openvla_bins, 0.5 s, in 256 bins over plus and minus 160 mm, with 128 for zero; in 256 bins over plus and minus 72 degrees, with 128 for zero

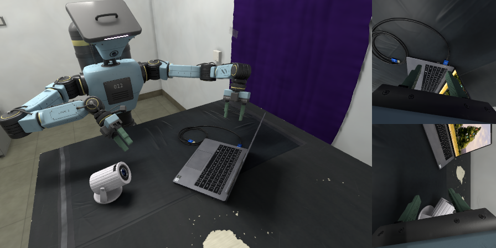R -238 84 851, 65 76 -6, 42 -43 -80, 69. L 222 -35 992, -11 97 24, 88 21 -43, 60. Camera 634, -6 -85 -53

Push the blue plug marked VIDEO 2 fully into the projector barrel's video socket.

173 106 167 109 78 132 124 128 128 128 128 128 128 140
